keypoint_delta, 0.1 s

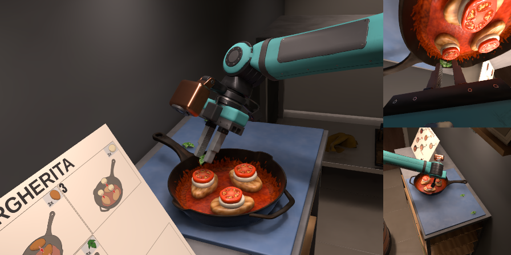R -7 422 715, -49 79 -37, 60 0 -80, 24. Camera 518, -4 44 90, 100 8 0

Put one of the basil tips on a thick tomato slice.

R493506481503500492499500501
